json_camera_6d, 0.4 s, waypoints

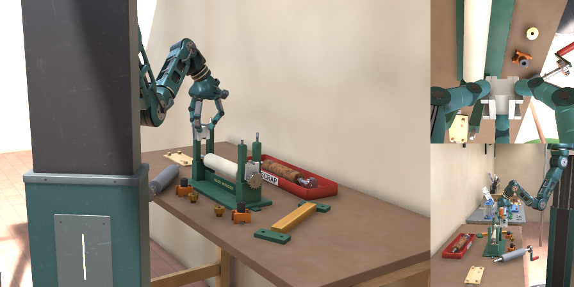R -39 -55 1712, -6 95 30, -98 0 -20, 40, tips 0 -25 152, 22 13 152, -29 17 156. Base. Camera 574, 1 -97 -24
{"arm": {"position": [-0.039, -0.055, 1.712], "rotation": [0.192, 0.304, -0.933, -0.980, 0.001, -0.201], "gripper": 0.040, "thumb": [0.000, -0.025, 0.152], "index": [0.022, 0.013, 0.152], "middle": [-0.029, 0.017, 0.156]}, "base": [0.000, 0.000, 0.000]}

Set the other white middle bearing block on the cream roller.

{"arm": {"position": [-0.033, -0.126, 1.801], "rotation": [0.047, 0.312, -0.949, -0.998, -0.035, -0.061], "gripper": 0.025, "thumb": [0.000, -0.022, 0.151], "index": [0.021, 0.012, 0.152], "middle": [-0.019, 0.010, 0.154]}, "base": [0.000, 0.000, 0.000]}
